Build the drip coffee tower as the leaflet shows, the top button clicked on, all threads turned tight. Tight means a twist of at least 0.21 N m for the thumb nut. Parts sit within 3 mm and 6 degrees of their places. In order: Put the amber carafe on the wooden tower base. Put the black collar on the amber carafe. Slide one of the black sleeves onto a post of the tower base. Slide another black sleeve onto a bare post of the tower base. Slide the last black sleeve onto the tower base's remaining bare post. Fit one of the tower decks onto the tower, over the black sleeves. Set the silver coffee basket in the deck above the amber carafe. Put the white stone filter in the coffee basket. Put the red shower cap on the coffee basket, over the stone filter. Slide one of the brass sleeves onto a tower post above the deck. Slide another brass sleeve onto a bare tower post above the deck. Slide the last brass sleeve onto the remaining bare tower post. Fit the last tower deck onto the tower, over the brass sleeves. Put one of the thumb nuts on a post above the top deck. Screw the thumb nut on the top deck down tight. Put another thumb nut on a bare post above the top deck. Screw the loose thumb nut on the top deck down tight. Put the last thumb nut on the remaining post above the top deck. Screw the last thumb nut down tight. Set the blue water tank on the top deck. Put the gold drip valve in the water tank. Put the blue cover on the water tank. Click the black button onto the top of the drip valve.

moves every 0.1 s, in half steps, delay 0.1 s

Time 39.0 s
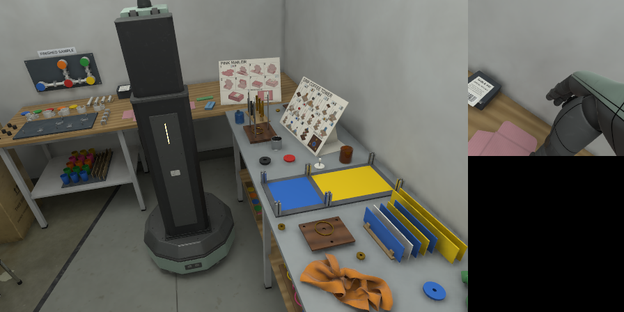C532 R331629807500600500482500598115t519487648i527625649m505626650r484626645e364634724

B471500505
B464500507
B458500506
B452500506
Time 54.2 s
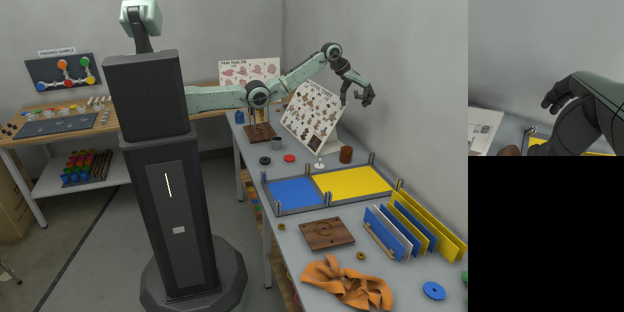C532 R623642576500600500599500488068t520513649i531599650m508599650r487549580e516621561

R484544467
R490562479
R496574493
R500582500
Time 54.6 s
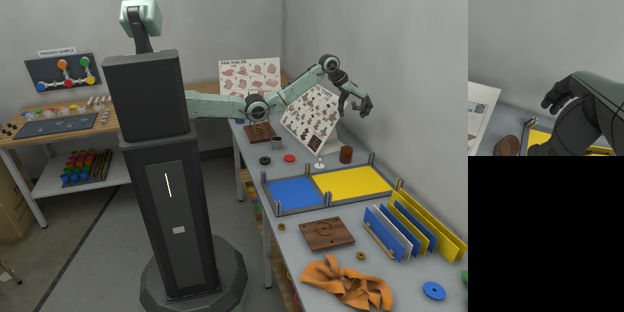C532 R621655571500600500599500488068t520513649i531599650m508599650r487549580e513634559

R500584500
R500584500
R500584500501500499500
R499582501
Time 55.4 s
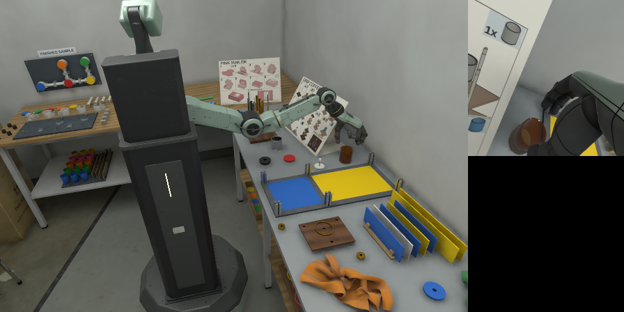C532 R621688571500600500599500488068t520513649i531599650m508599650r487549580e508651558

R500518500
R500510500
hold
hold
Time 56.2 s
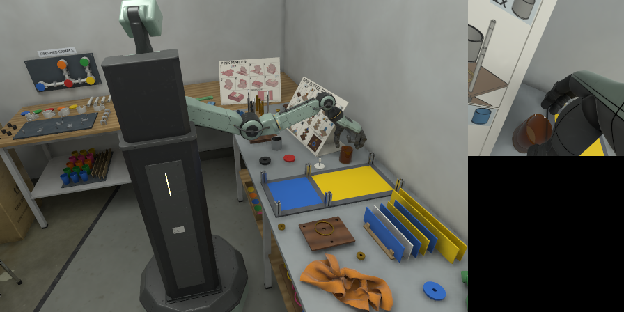C532 R621693571500600500599500488068t520513649i531599650m508599650r487549580e507653558

R499526499t500502500i500498500m500498500
R499520499t500505500i500495500m500495500
R500514500
Rt500505500i500495500m500495500
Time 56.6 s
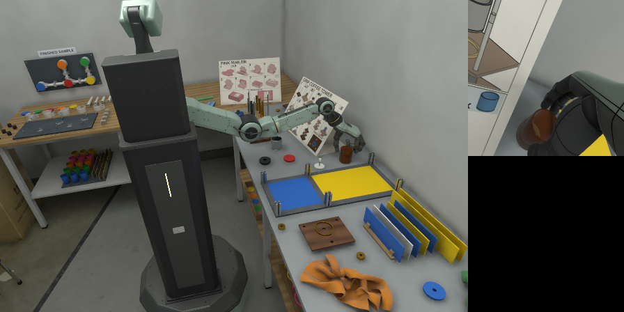C532 R621698571500600500599500488060t520516649i531595650m508596650r487549580e506654557

Rt500504500i500495500m500495500
R499500499t500504500i500495500m500495500
Rt500504500i500495500m500499500
Rt499500500i500499500
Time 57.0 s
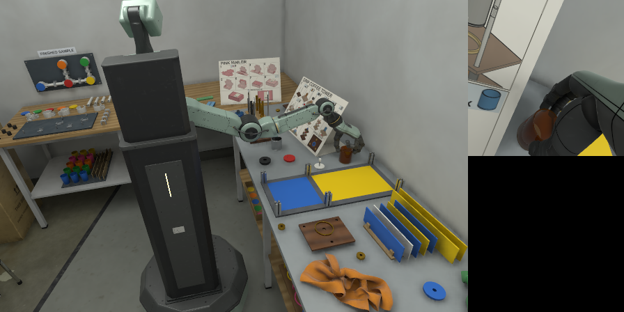C532 R621698571500600500599500488053t520519649i531591650m508592650r487549580e506654557

Rt500505499i500498499m500497499r500500499
Rt500510499i500496499m500494499r500500496
Rt501513498i499494499m500493498
Rr500500496
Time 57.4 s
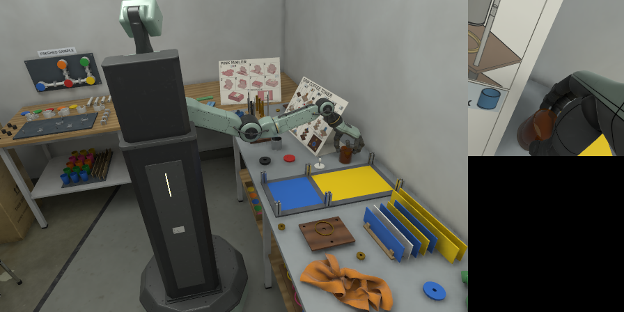C532 R621698571500600500599500488051t520520649i531590650m508591650r487549577e506655557

Rt501513498i499493499m500493498r500500497
Rr500500497
R500496500m500493499r500500497
R500488500r500501497e501488501
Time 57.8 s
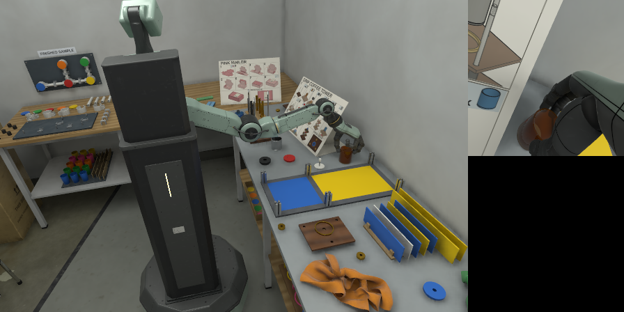C532 R621698571500600500599500488051t520520648i531590650m508591650r487549573e506654557

R500478500e501478501
R500472500r500501497e501472501
R499468501e500466500
R499460501r500501497e500458500
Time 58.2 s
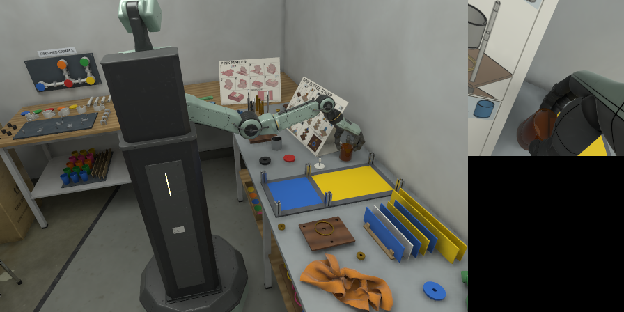C532 R621692571500600500599500488051t520520648i531590650m508591650r487550570e506649557

R500452500e500454500
R499448499e503454500
R499444499e503452500
R500450500e503452500
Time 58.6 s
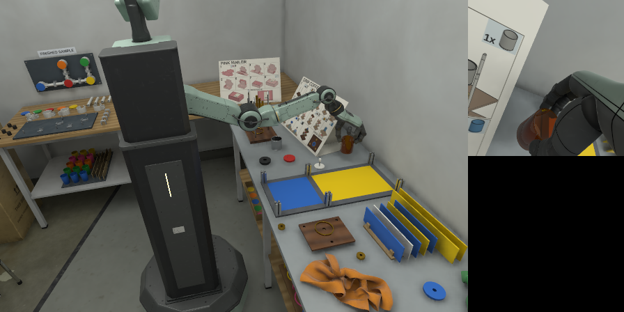C532 R621681571500600500599500488051t520520648i531590650m508591650r487551568e506638557

R500452500e503454500
R500456500e500456500
R500452500e501454501
R500452500e500454500
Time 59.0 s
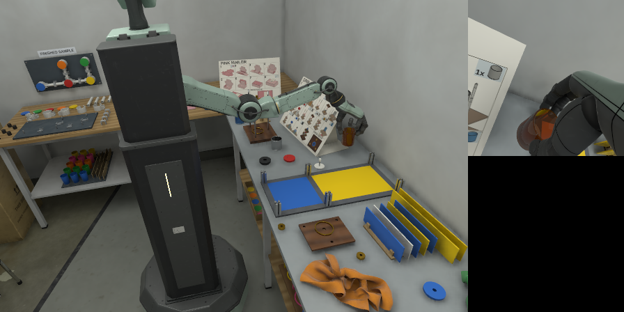C532 R621671571500600500599500488051t520520648i531590650m508591650r487551568e506628557

R500454500e500456500
R497460500e500458500
R499458499e500456500
R500454500e501454501
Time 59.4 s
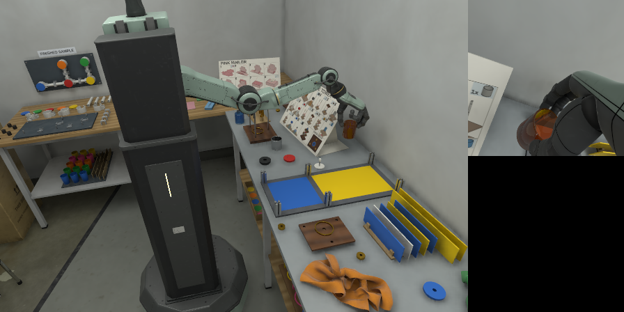C532 R621661571500600500599500488051t520520648i531590650m508591650r487551568e506619557

R500452500e503454500
R499456501e500456500
R500456500e500456500
R500456500e500456500
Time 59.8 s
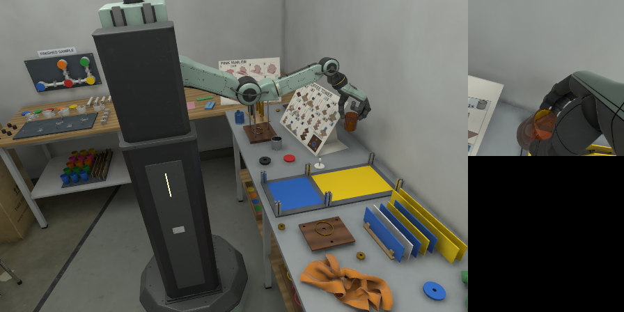C532 R621651571500600500599500488051t520520648i531590650m508591650r487551568e506609558

R499458499e500456500
R499454499e500456500
R500454500e500454500
R500456500e501454501
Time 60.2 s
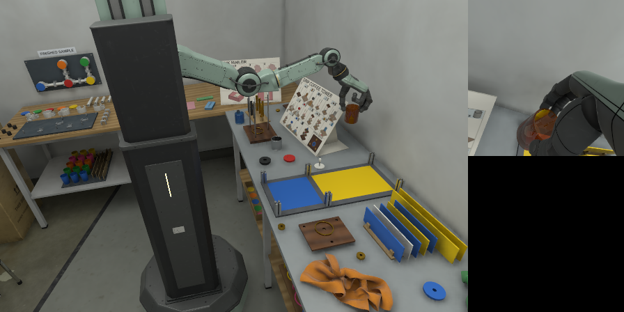C532 R621641571500600500599500488051t520520648i531590650m508591650r487551568e506599557

R499456501e500456500
R499454501e500456500
R500454500e500454500
R499454499e501454499
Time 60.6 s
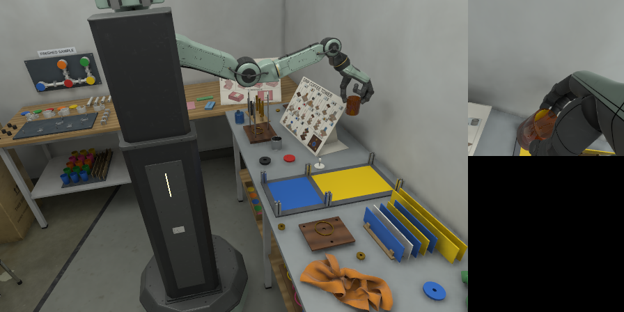C532 R621632571500600500599500488051t520520648i531590650m508591650r487551568e506589558

R499454499e500454500
R500456500e500454500
R500458500e500454500
R500460500e500456500
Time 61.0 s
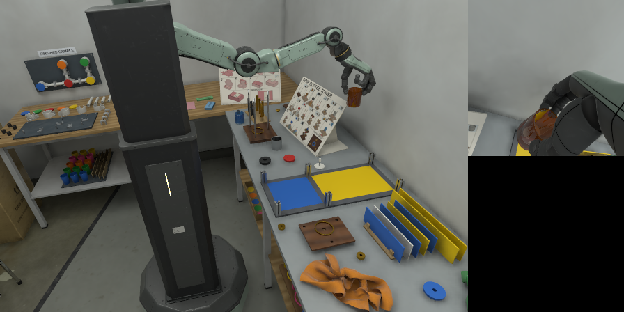C532 R621622571500600500599500488051t520520648i531590650m508591650r487551568e506579557

R497466500e500458500
R497474500e500468500
R500482500e500480500
R500490500
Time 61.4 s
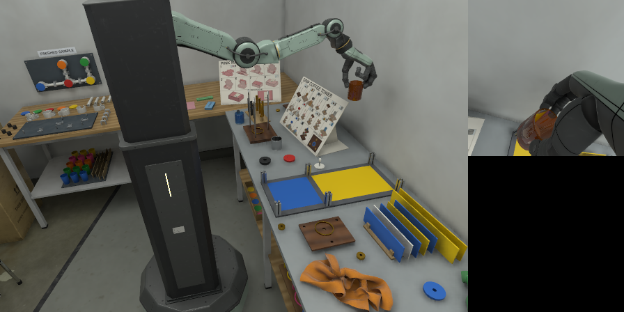C532 R621616571500600500599500488051t520520648i531590650m508591650r487551568e506572557

hold
hold
hold
B502500500
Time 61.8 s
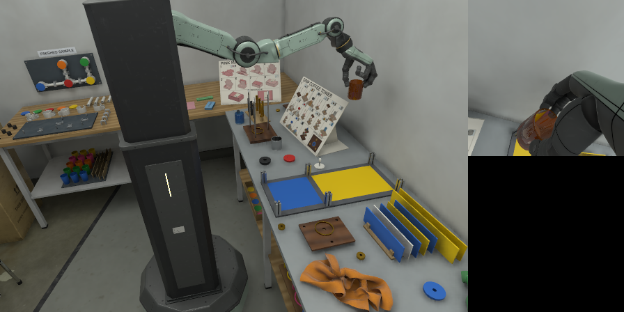C532 R621616571500600500599500488051t520520648i531590650m508591650r487551568e506572557

B510500500
B522500499
B534500498
B544500498
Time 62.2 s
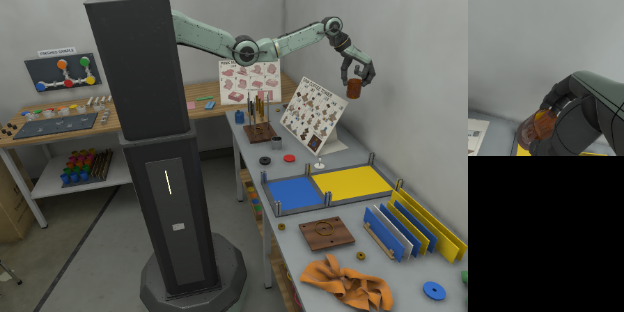C532 R619616578500600501599500488051t520520648i531590650m508591650r487551568e504572566

B550500497
B554500497
B553500497
B550500497
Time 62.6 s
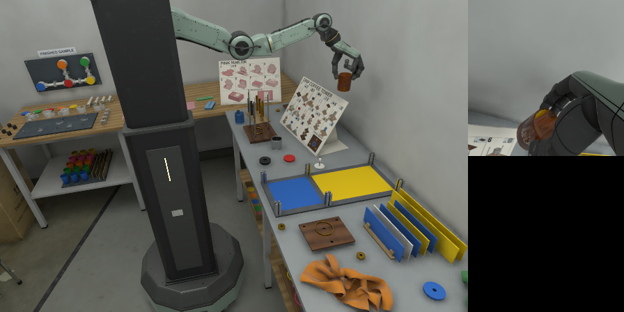C532 R615616600500600500599500487051t520520648i531590650m508591650r487551568e500572588

B543500498
B533500498
B521500499
R500498492
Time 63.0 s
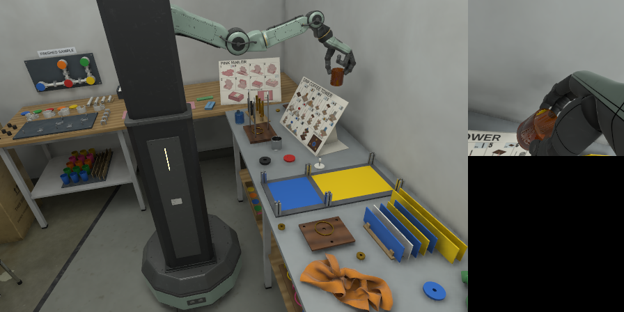C532 R613616615500600500599500486051t520520648i531590650m508591650r487551568e498572602

hold
hold
hold
hold
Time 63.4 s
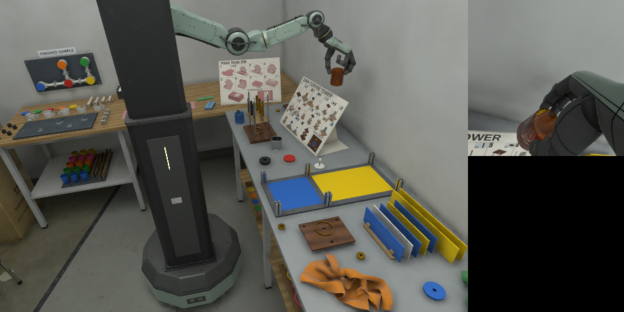C532 R613616613500600500599500486051t520520648i531590650m508591650r487551568e498572602

hold
hold
hold
hold
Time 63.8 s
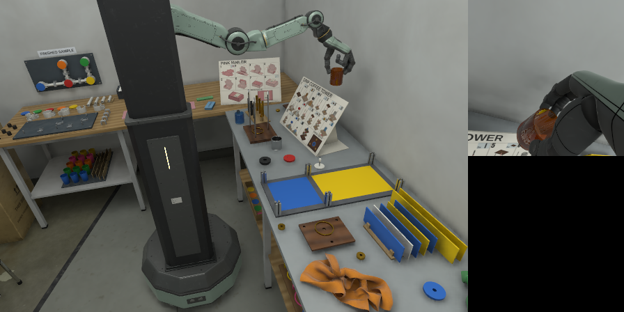C532 R613616614500600500599500486051t520520648i531590650m508591650r487551568e498572602

hold
R483500509500502500500
R466502514500504500500
R446506520500506500500
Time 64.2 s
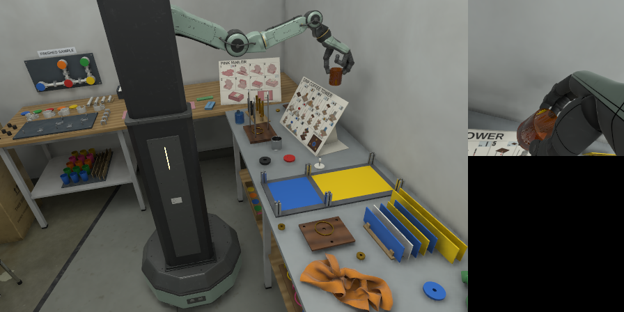C532 R609616615500600500599500485051t520520648i531590650m508591650r487551568e495577603

R432504526500506500500
R419504530499508501500
R410502534499510501500
R402502538500510503500
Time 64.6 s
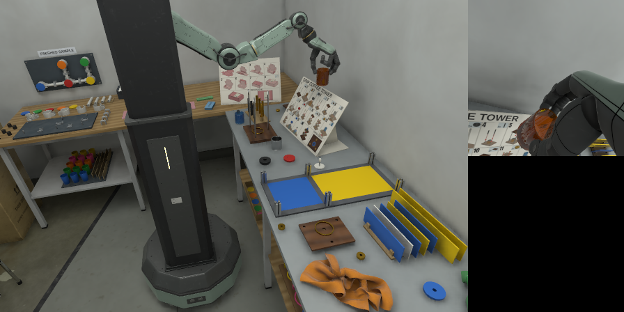C532 R593617621501600500598499479051t520520648i531590650m508591650r487551568e483592607

R401502540500510503500
R401500537500510503500
R400500538500510503500
R400502538500512503500
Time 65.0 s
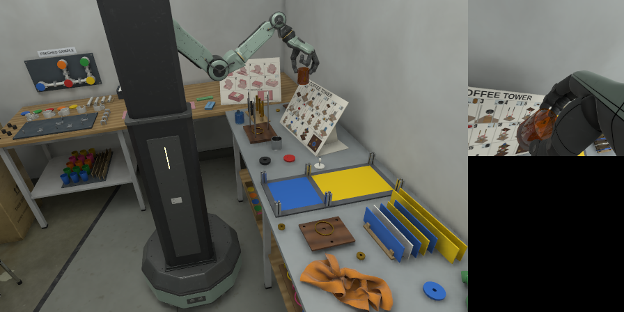C532 R571617630501600500596499471051t520520648i531590650m508591650r487551568e470604611

R400504538500512503500
R400508538499510501500
R401512540499510501500
R401516540500510503500
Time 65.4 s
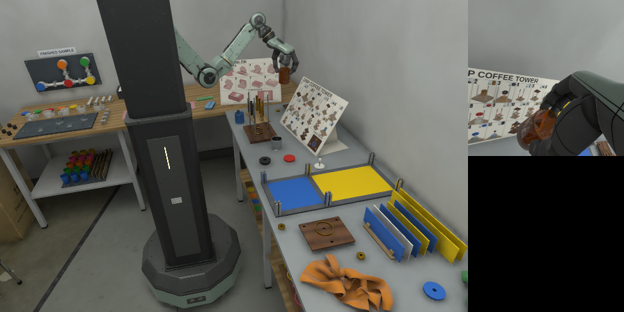C532 R549619638502600500593498463051t520520648i531590650m508591650r487551568e456613614

R402522538500510503500
R408534535500510503500
R412548534500510503500
R427558528500508503500
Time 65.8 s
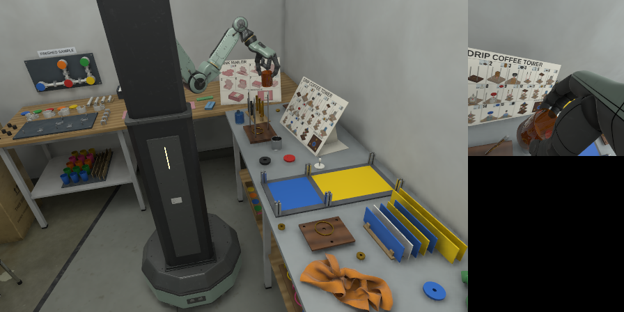C532 R529626646502600500590499456051t520520648i531590650m508591650r487551568e442619615

R442562521500506503500
R465558513
R486550506
R497536503
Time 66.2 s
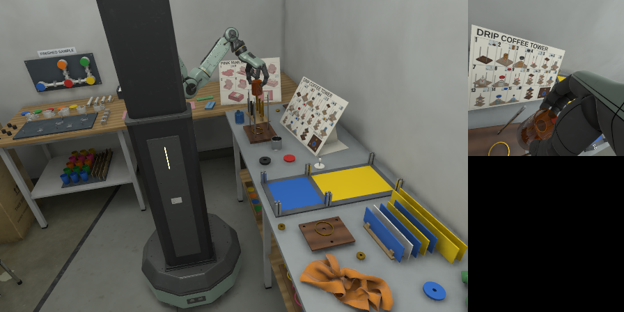C532 R520638649501600500588499453051t520520648i531590650m508591650r487551568e433623611

R500524500
R500512500
hold
hold
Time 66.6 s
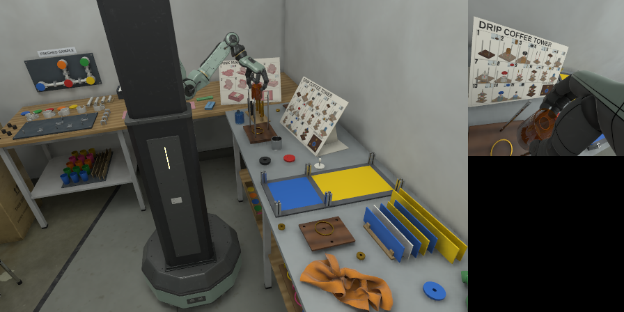C532 R520642649500600500588500453051t520520648i531590650m508591650r487551568e432623610

R500514500
R500534500
R500554500
R500568500497500500500
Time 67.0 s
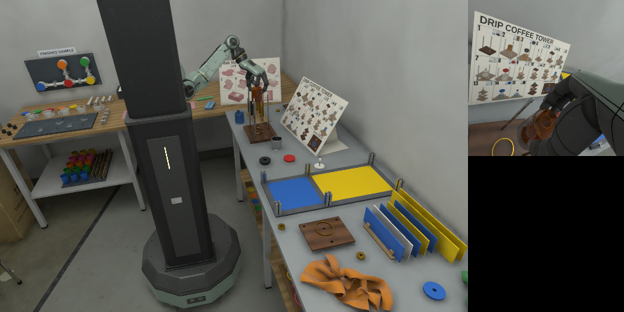C532 R520649649500600500588500453051t520520648i531590650m508591650r487551568e430624609

R500578500
R500580500
R500582500
R500582500500502500500
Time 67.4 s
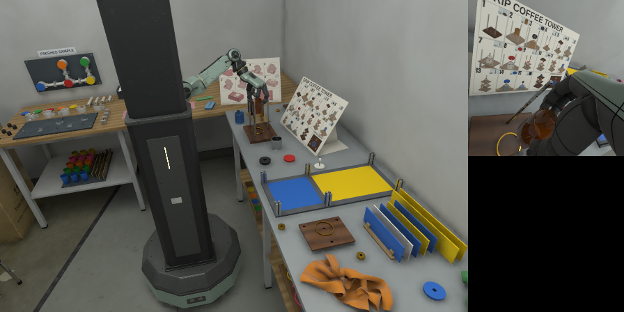C532 R520667649500600499588500453051t520520648i531590650m508591650r487551568e427625606

R499580501
R499574501499500499500
R500560500
R500542500500500500500
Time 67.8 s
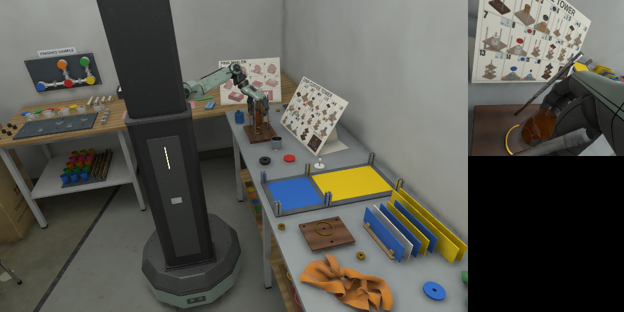C532 R520683649500600497588499453051t520520648i531590650m508591650r487551568e426626606

R500526500
R500518500
R500510500
hold
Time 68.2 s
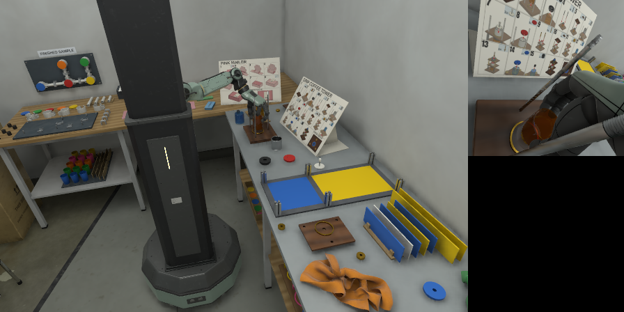C532 R520687649499600498588499453051t520520648i531590650m508591650r487551568e426625606

hold
R499508499
R499516499
R500516500
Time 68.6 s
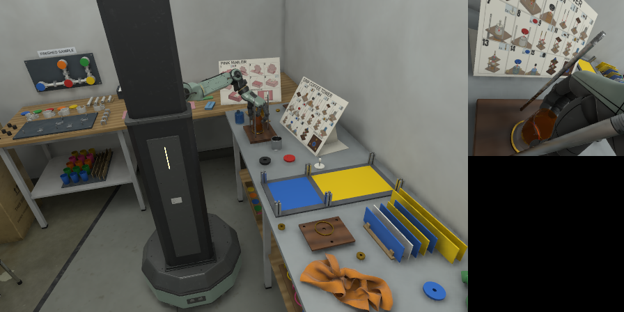C532 R520689649499600498588499453051t520520648i531590650m508591650r487551568e426625606

R500514500
R500512500
R499510499t500513499m500492498r500501499
R500506500
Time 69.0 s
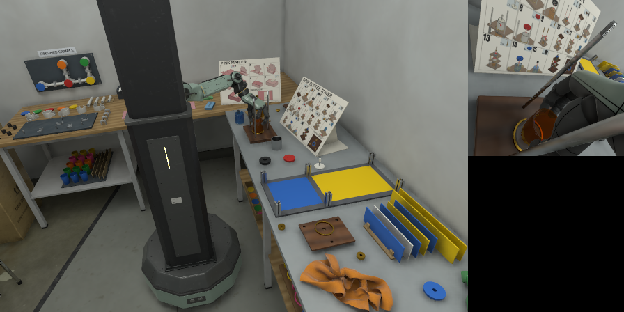C532 R520692649499600498588499453051t520520649i531590650m508591650r487551568e426625606

hold
hold
hold
Rt500507499i500497500m500496499
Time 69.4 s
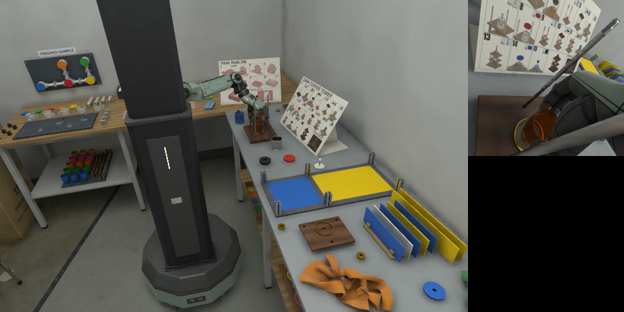C532 R520692649499600498588499453051t520520649i531589650m508590650r487552567e426625606

Rt500500499i500500501m500499500
Rt500499500i500501500m500501500
hold
Rt500500501i500501500m500501500
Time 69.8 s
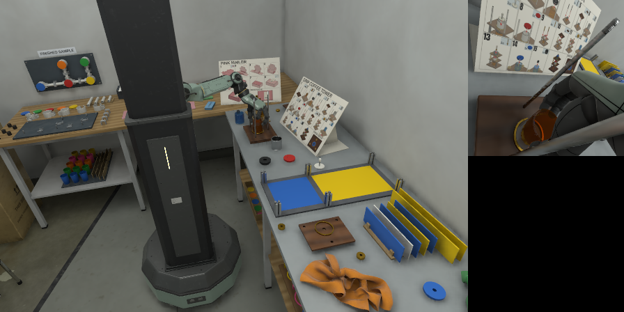C532 R520692649499600498588499453054t519518649i531590650m508592650r487552567e426625606

Rt500499500i500502500m500501500
Rt500495500i500506500m500506500r500500501
Rt500496500r500498506
Rt500498500m500504500
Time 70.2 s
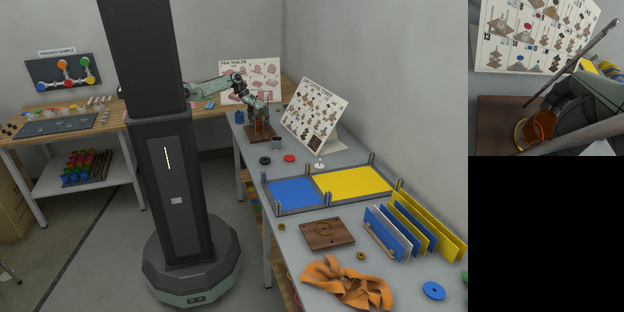C532 R520692649499600498588499453062t519514649i531596650m508597650r487551569e426625606

Rr500499506
R500498500r500499506
Rr500499506
R500490500r500499505
